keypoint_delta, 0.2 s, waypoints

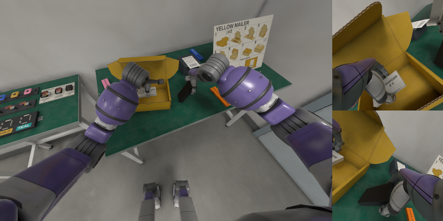R 130 433 404, 0 100 0, -11 0 99, 55, tips 15 11 124, 21 81 126, 4 82 125, -12 80 122. L -96 450 392, 0 100 0, 10 0 -99, 45, tips 15 -15 125, 21 -76 125, 4 -75 125, -13 -74 122. Base. Head -4 59. Camera 1316, 0 86 52, 100 0 0

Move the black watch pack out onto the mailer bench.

R499499499500501506501501497t500501500i500499500m500501500r500500500 L499534501499500515501500485t499488498i500505499m500506498r500503499 B500500500 E500500
